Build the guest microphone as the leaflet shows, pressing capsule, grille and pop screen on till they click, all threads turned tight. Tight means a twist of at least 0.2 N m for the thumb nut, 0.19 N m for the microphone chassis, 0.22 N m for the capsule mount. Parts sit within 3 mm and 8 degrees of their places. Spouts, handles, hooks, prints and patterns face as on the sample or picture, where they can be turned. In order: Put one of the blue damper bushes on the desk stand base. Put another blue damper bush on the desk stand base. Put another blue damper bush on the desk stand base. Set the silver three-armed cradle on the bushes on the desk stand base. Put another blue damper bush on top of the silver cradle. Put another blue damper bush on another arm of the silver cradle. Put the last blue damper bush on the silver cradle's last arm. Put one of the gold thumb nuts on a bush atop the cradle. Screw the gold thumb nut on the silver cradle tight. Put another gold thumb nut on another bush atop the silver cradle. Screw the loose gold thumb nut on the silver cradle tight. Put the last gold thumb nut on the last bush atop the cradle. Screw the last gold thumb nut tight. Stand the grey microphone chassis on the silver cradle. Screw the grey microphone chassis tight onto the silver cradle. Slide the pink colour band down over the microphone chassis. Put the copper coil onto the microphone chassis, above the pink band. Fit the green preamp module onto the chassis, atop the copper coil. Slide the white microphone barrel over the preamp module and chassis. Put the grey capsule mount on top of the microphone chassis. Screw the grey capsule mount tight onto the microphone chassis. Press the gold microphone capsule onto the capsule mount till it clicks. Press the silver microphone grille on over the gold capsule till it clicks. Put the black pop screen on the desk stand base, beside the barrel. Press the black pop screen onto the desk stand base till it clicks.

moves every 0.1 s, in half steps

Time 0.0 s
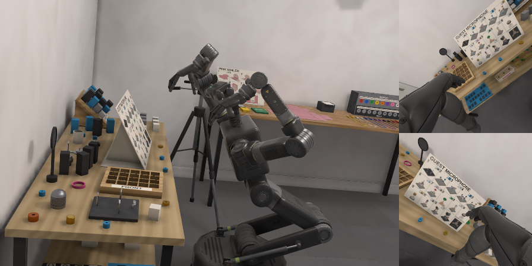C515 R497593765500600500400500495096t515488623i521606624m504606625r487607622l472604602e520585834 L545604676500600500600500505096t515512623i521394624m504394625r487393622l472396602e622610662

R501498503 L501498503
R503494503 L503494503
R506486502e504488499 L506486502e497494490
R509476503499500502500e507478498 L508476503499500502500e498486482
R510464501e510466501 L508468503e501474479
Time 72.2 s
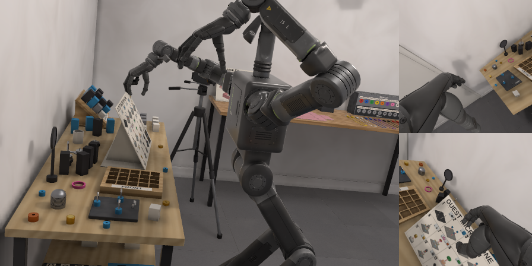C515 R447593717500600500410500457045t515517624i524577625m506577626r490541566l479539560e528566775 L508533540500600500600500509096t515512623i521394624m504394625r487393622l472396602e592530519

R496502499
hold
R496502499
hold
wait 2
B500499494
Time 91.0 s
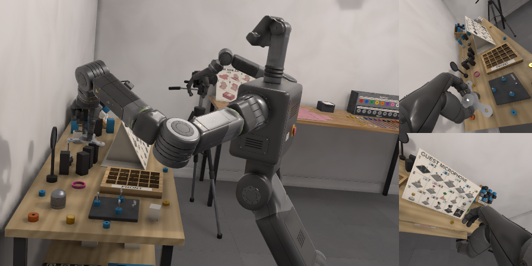C515 R516593754500600500403500525045t515517624i524577625m506577626r490541566l479539560e614567746 L433600563500600500532500405029t515478624i524434626m506433625r490457555l478458550e498576499

R519498524500508500500 L535588548500522500500
L535588548500524500500
L534588550500524500500
L534586550502524499500
L537588550502524499500
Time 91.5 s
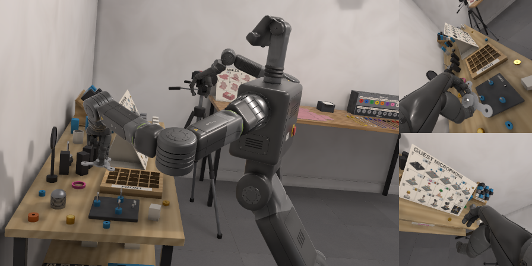C515 R519593757500600499404500529045t515517624i524577625m506577626r490541566l479539560e617567745 L441621574500600499514500401029t515478624i524434626m506433625r490457555l478458550e498583500

L535586548501524502500e490532516
L533584545501524502500
L529576541500522500500
L522560528500518500500
L512546516500514500500
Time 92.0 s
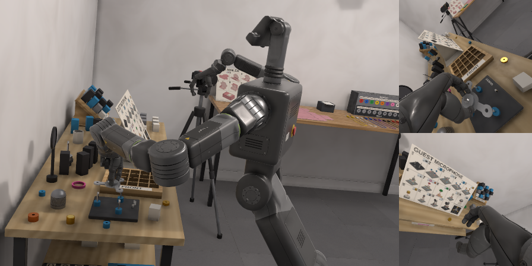C515 R519593757500600500404500529045t515517624i524577625m506577626r490541566l479539560e616567745 L450643586500600500493500400029t515478624i524434626m506433625r490457555l478458550e495592505

L504530505
L500518500t501487497m500508497
L499508498
hold
hold
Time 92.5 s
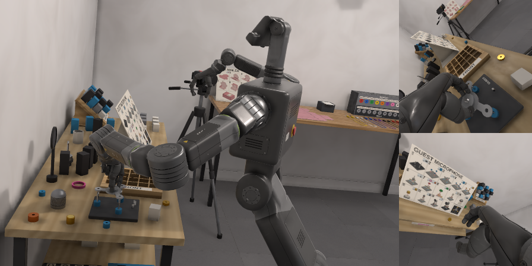C515 R518593757500600500404500529045t515517624i524577625m506577626r490541566l479539560e616567745 L451649587500600500489500401029t515478624i524434626m507433625r490457555l478458550e495594506

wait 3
R502498499 L499498498
hold
L499498498
hold
hold
L499502498
L500506497500498500500
L500512497
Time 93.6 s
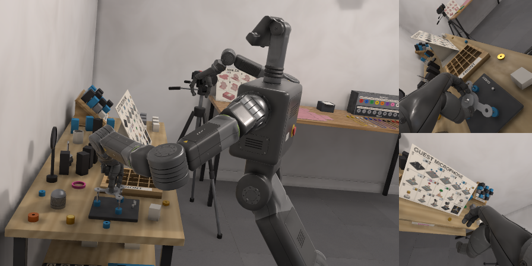C515 R519593757500600500404500529045t515517624i524577625m506577626r490541566l479539560e617567745 L450649587500600500489500401029t515478624i524434626m507433625r490457555l478458550e495594506

L500514497
L500510500t502487497
hold
hold
hold
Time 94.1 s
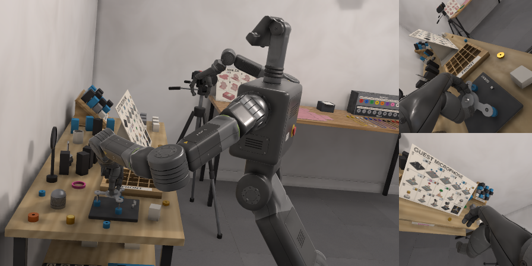C515 R519593757500600500404500529045t515517624i524577625m506577626r490541566l479539560e617567745 L450652587500600500489500401029t516477624i524434626m507433625r490457555l478458550e495595506

L500508500
L500520500
L500526500
L499526498
L499524498t499492499i499505499
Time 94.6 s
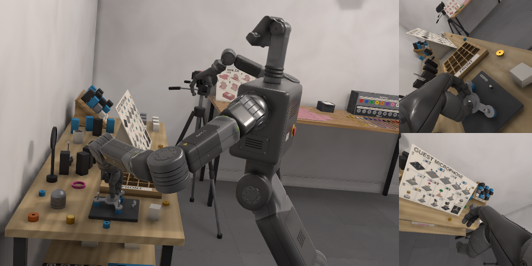C515 R519593757500600500404500529045t515517624i524577625m506577626r490541566l479539560e617567745 L451656587500600500489500401016t517468622i524438625m506437624r490457555l478458550e495597507

L498520497t499495500i499504499m500506499
Lt499496499
L500514497
Lt498499500i500501500m499505498
Lt498502501i500499500m499504499
L499512496t498503501m500503499r500500501l501500501
L499508496r500500502
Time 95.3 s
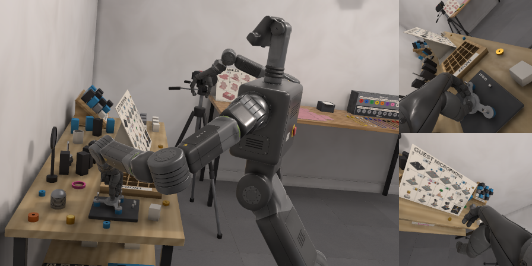C515 R519593757500600499404500529045t515517624i524577625m506577626r490541566l479539560e617567745 L451657587500600500490500401013t517466622i523439624m506436625r490457556l478458551e495598507

L498506497l501501502
L498506494t498502501
Lt498501501
Lt498500501i500502500m499505498r500500499l500499499
L501506494
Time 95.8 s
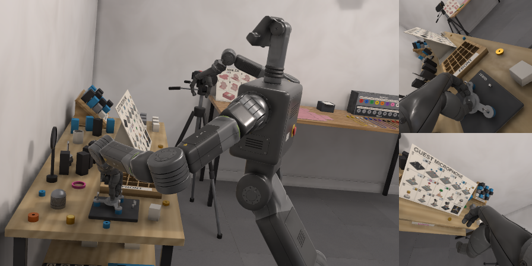C515 R519593757500600499404500529045t515517624i524577625m506577626r490541566l479539560e617567745 L450657587500600500490500401013t517466622i523439624m507436625r490457557l478459552e495597507

L502506496t498502501i500501500m500505499
L500506497t499503501r500500501l500500501
L500506500t499505501i500499500m500504499r500501502l501501502
Lm500503499r500501503l501501503
L499506498t498505501m500502499r500501503l501501503
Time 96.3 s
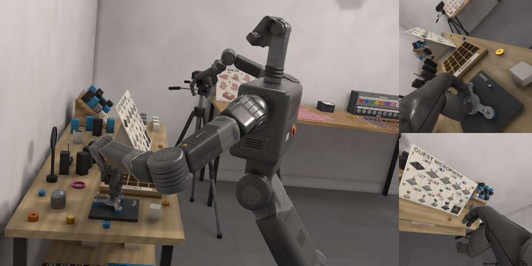C515 R519593757500600499404500529045t515517624i524577625m506577626r490541566l479539560e617567745 L451657587500600500490500401014t517467622i523439625m506437626r490458559l479459553e495598507

L496506498i500499501r500501503
L495506497t498505502l500501502
Lm500501500r500501502
L497506492l500501502
Lr500500502
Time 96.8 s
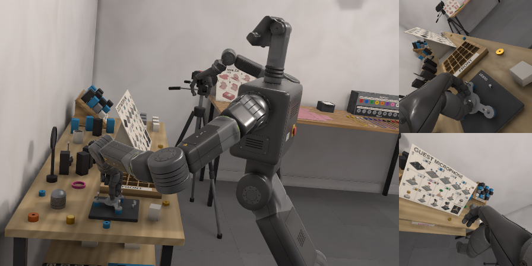C515 R519593757500600499404500529045t515517624i524577625m506577626r490541566l479539560e617567745 L450657587500600500490500401016t517468623i523438626m507436626r490460563l478461557e495598507

L499508496
hold
Lt498505501
hold
hold
L500512497
L499514496r500500501
hold
hold
Ll500500501
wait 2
L499510496
L500506497
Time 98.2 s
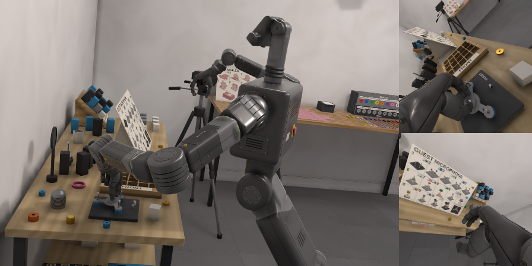C515 R519593757500600499404500529045t515517624i524577625m506577626r490541566l479539560e617567745 L450657587500600500490500401016t517469623i523438626m507436626r490459565l478461559e495598507

hold
L500506497
hold
L499506498
L498506497
hold
L496506495
L497506492
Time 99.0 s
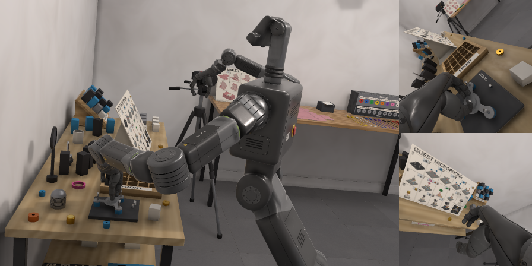C515 R519593757500600499404500529045t515517624i524577625m506577626r490541566l479539560e617567745 L450657587500600500489500401016t517469623i523438626m507437626r490459565l478461559e495598507

hold
L499506493
L502506496
hold
hold
L502506499
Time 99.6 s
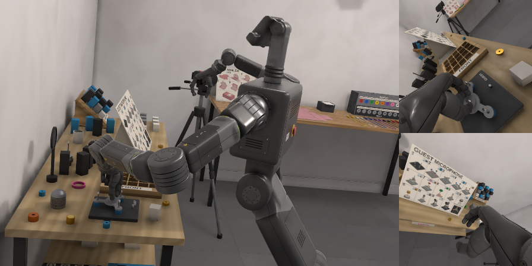C515 R519593757500600499404500529045t515517624i524577625m506577626r490541566l479539560e617567745 L451657587500600500490500401017t516469623i523438626m507436626r490459565l478461559e496597507

L500506497
L498506497
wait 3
L499510496
L499514496
L499516496
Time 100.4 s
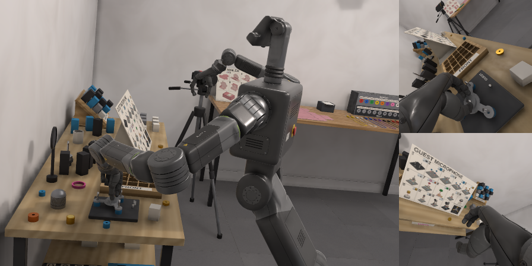C515 R519593757500600499404500529045t515517624i524577625m506577626r490541566l479539560e617567745 L450657587500600500490500401017t516469623i523438626m507436626r490459565l478461559e495598507

hold
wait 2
L499510496
L499506496
L498504497
hold
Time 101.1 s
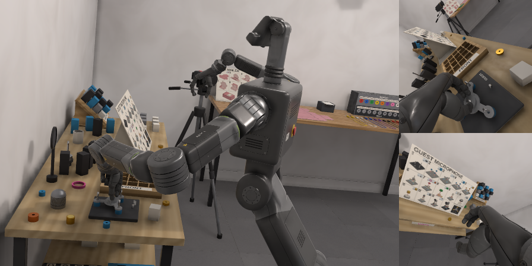C515 R519593757500600499404500529045t515517624i524577625m506577626r490541566l479539560e617567745 L450657587500600500489500401017t517469623i523438626m507436626r490459565l478461559e495598507

L498504494
hold
L501506494
L502506496
hold
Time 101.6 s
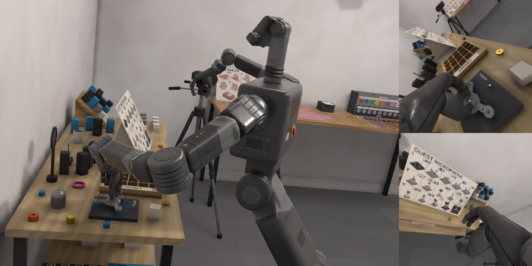C515 R519593757500600499404500529045t515517624i524577625m506577626r490541566l479539560e617567745 L451657587500600500490500401017t516470623i523438626m507436626r490459565l478461559e496597507

L502506499
hold
L500506500
L497506500
L496506498
hold
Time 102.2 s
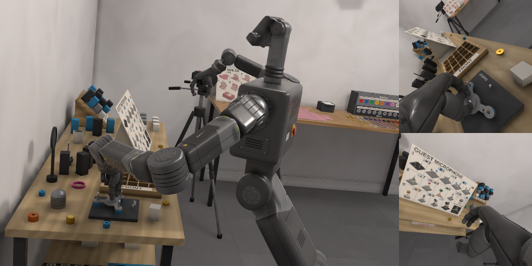C515 R519593757500600500404500529045t515517624i524577625m506577626r490541566l479539560e617567745 L450657587500600500490500401018t516471624i523438626m507437626r490459565l478461559e495598507

L496506495
L499506496
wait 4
L500510497
L500514497
L499516496
hold
hold
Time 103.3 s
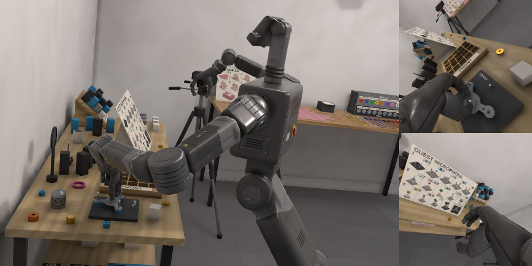C515 R519593757500600499404500529045t515517624i524577625m506577626r490541566l479539560e617567745 L450657587500600500490500401018t516470623i523438626m507436626r490459565l478461559e495598507

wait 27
L500502497
L500488497
L499474496
L499462498t500499500i501497500m500498499r500500501l501500501
L500462500t500499500
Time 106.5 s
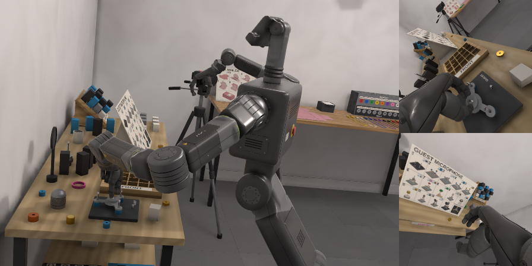C515 R519593757500600500404500529045t515517624i524577625m506577626r490541566l479539560e617567745 L450653587500600500489500401020t515473624i523438626m507437625r490459565l479461559e495596506

L500466500
L500480500i500499500
hold
hold
hold
hold
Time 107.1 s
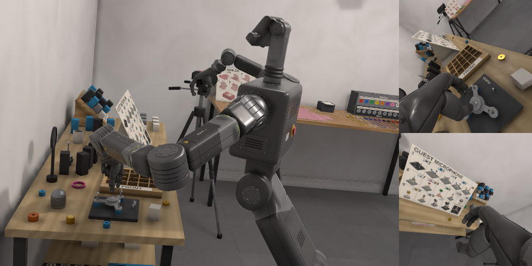C515 R519593757500600500404500529045t515517624i524577625m506577626r490541566l479539560e617567745 L450648587500600500489500401022t515472624i524435626m507435625r490459566l479461559e495594506

hold
Le499492498
hold
L499500498
hold
hold
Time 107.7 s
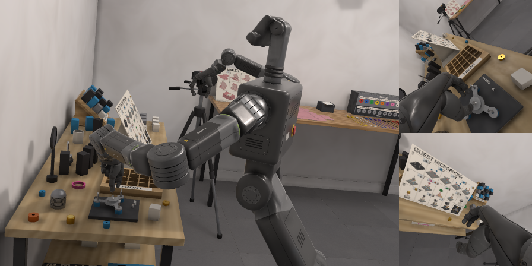C515 R519593757500600500404500529045t515517624i524577625m506577626r490541566l479539560e617566745 L450649587500600500489500401022t515472624i524435626m507435625r490459566l479461559e495594506

L507488515t500503500i500497500m500497500
L513478533t500508500i500491500m500492500
L524480563t500513500i500486500m500487500
L532490587t500516500i500484500m500484500
L539498602500498500500t500514500i500487500m500486500
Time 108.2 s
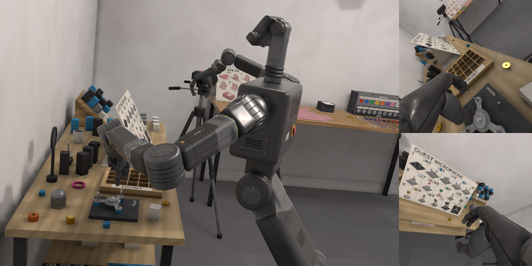C515 R519593757500600500404500529045t515517624i524577625m506577626r490541566l479539560e617566745 L454646596500600500489500401043t515482624i524423626m507424625r490459566l479461559e491597511

L541502608
L540508606
L540508606
L539508604
L540508603
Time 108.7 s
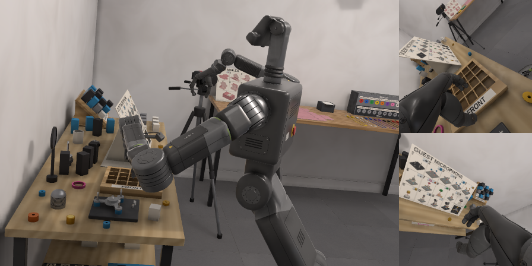C515 R519593757500600500404500529045t515517624i524577625m506577626r490541566l479539560e617566745 L465647626500600500490500400065t515493624i524413626m507413625r490459566l479461559e483608529

L541510605
L540508606
L541508605
L540508603501498502500e490518597
L540508603
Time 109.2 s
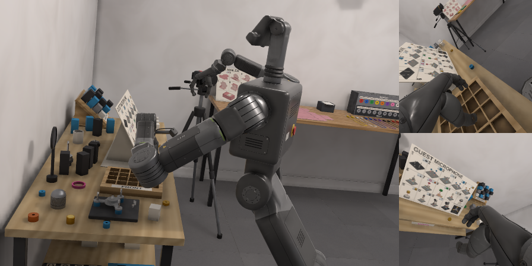C515 R519593758500600499404500529045t515517624i524577625m506577626r490541566l479539560e617567745 L475650651500600499491499400065t515493624i524413626m507413625r490459566l479461559e479615554

L540508603
L540508603
L539510602
L538512600
L536514591
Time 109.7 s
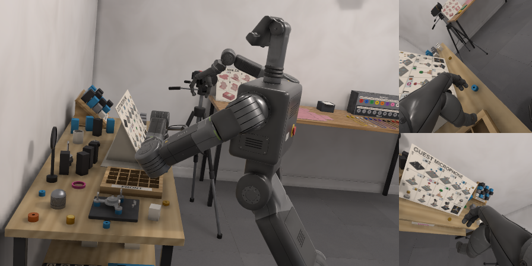C515 R519593757500600499404500529045t515517624i524577625m506577626r490541566l479539560e617567745 L486653681500600500491500400065t515493624i524413626m507413625r490459566l479461559e482617581

L527522563502498499500
L514526535
L506526511
L500518500501500502500
L500510497
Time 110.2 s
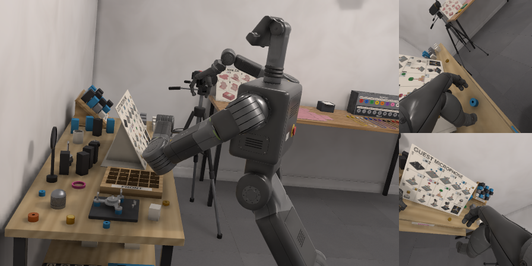C515 R519593757500600500404500529045t515517624i524577625m506577626r490541566l479539560e616567745 L490659691500600500492500400065t515493624i524413626m507413625r490459566l479461559e486619590

hold
hold
hold
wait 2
L499496496
hold
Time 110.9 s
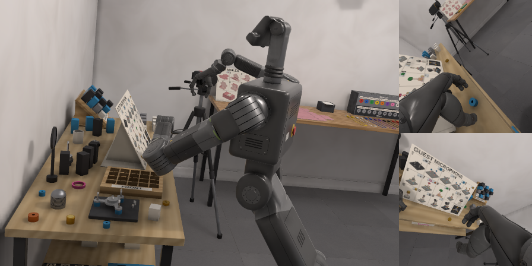C515 R519593757500600499404500529045t515517624i524577625m506577626r490541566l479539560e617567745 L490660691500600500492500400065t515493624i524413626m507413625r490459566l479461559e486619589

hold
hold
L500510497t500494500i500505500m500506500
L500522497t500488500i500510500m500511500
L500530497t500488500i500511500m500512500
L500528497t500489500i500512500m500512500
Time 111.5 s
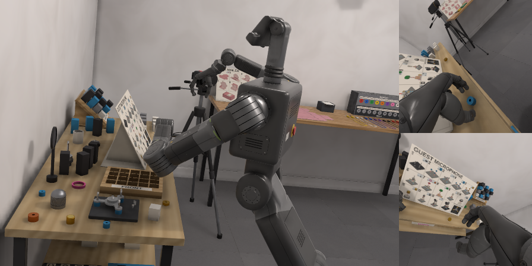C515 R519593757500600499404500529045t515517624i524577625m506577626r490541566l479539560e617567745 L490663691500600500492500400046t515483624i524423626m507423625r490459566l479461559e487621589

L500520497t500490500i500513500m500512500
L499512498t500491500i500513500m500512500
L499506498t500490500i500512500m500512500
Lt500489500i500507500m500505500
L502498499t500496500m500504500
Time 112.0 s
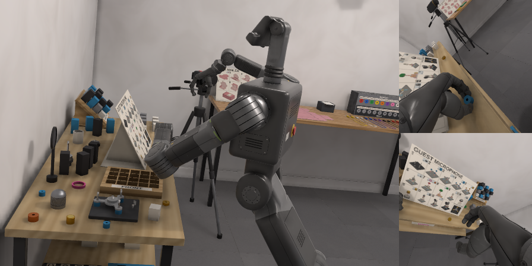C515 R519593757500600499404500529045t515517624i524577625m506577626r490541566l479539560e617567745 L490667691500600500492500400015t515470625i524440626m507439626r490459566l479461559e488622589

Lt500498499i499503499m499502499
Lt501494497i498506498m499505498r500500498l500500498
Lt501488496i498508497m499506497r500500497l500500497
Ll501500497
Lt501487497i499508498m500506498r500500497l501499497
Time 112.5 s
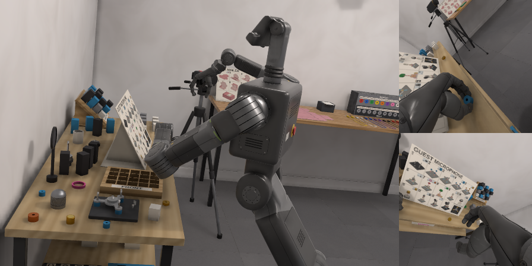C515 R519593757500600499404500529045t515517624i524577625m506577626r490541566l479539560e617567745 L490667691500600500492500400013t515470624i523442626m506441625r490459563l479461557e488622589

Lt501487496r500500497
Lr500500497l500500498
L500494497r500500497l500500498
L498478494
L495460487r500499497l500499498
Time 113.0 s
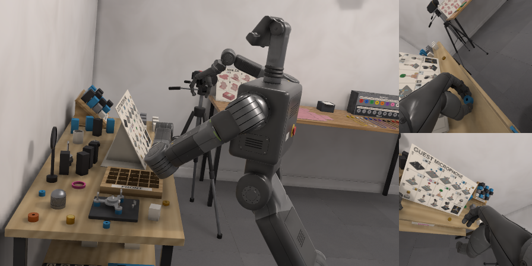C515 R519593757500600499404500529045t515517624i524577625m506577626r490541566l479539560e617567745 L490665690500600500492500400013t515469624i524442626m506441625r490459559l479460553e488621589

L480446462
L468442436
L458452414r499499499l500499499
L455466403e471482414
L451478399
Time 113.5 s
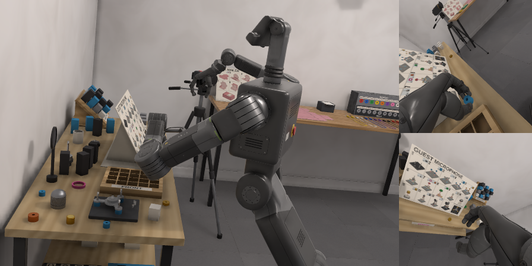C515 R519593757500600499404500529045t515517624i524577625m506577626r490541566l479539560e616567745 L483654676500600500492500400013t515469624i524442626m506441625r490458557l478459551e481618573

L451482401
L450488397
L451490399
L450490397
L451488399
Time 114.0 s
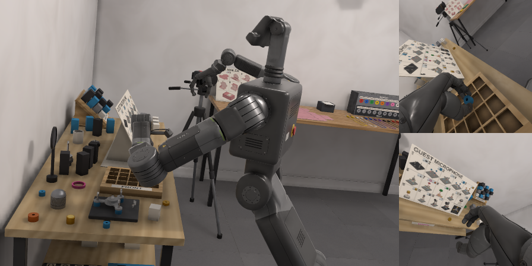C515 R519593757500600499404500529045t515517624i524577625m506577626r490541566l479539560e617567745 L468650648500600500492500400013t515469624i524442626m506441625r490458556l478459551e479613548

L451488399
L450490397
L450490397
L451490399
L450490397
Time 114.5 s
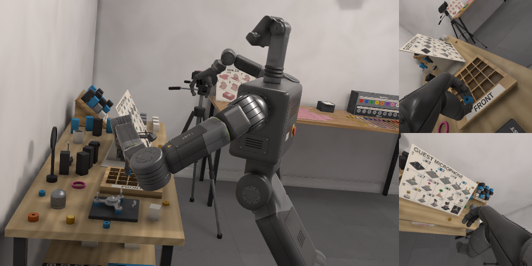C515 R519593757500600499404500529045t515517624i524577625m506577626r490541566l479539560e617567745 L456648622500600500492500400013t515469624i524442626m506441625r490458556l478459551e483606528

L448490398
L448490398
L450492397
L451492399
L456496408e514474469
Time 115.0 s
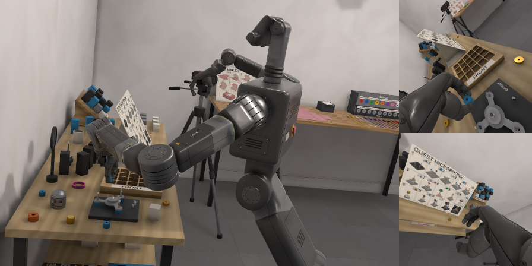C515 R519593757500600499404500529045t515517624i524577625m506577626r490541566l479539560e617567745 L443645596500600500492500400013t515469624i524442626m506441625r490458556l478459551e489599514

L467506432e510482480
L478514459e505492491
L491520482
L496518495
hold
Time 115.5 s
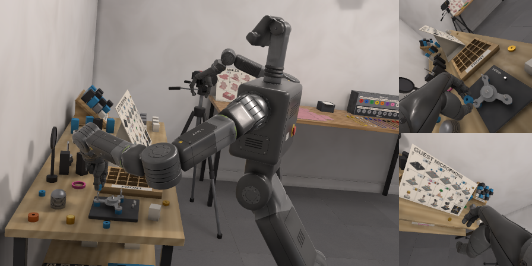C515 R519593757500600500404500529045t515517624i524577625m506577626r490541566l479539560e617566745 L438648585500600500492500400013t515469624i524442626m506441625r490458556l478459551e490597512

L500502500
Lt502488497i498508497r500499499
hold
hold
hold
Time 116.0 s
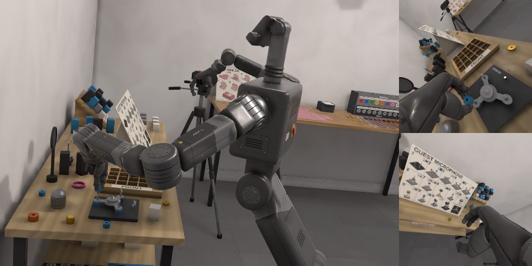C515 R519593757500600500404500529045t515517624i524577625m506577626r490541566l479539560e617566745 L438649586500600500492500400013t515470624i524442626m506441625r490457556l478459551e490597512

L500500500
L501500502
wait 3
L500502500t502483495i498510496m500508496
L501506502t502482494
L501512502
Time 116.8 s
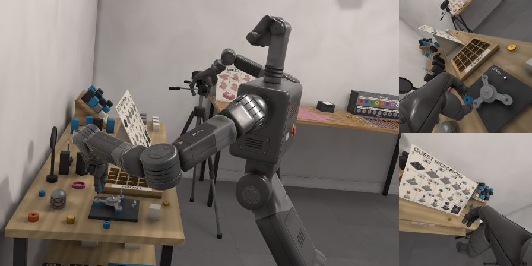C515 R519593757500600500404500529045t515517624i524577625m506577626r490541566l479539560e617566745 L438650586500600500492500400013t515470624i523443626m506442625r490457556l478459551e490597512

L500514500t502481494
L499510498
hold
hold
hold
L500508500
